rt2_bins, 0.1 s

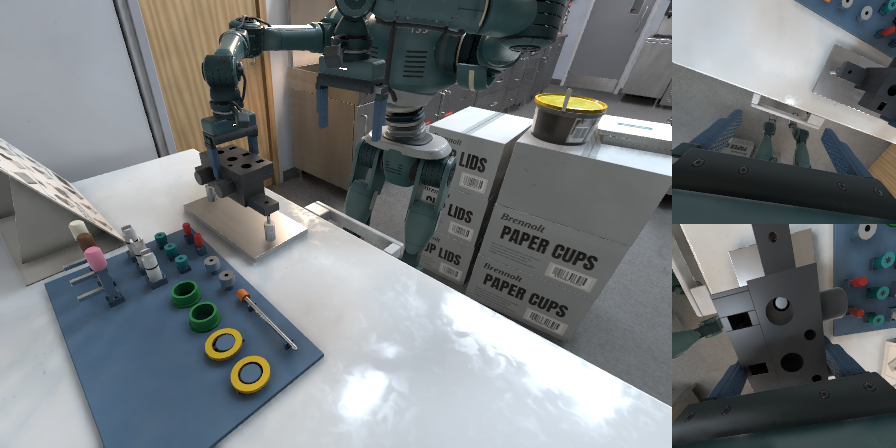R 578 -160 153, 0 -1 -100, 99 -13 0, 90. L 516 110 286, 0 0 -100, 0 -100 0, 110. Base. Camera 1056 453 498, -68 -46 -56, -57 82 2

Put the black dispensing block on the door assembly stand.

0 128 128 126 128 128 128 70 128 128 128 128 128 128 0 128 128 128
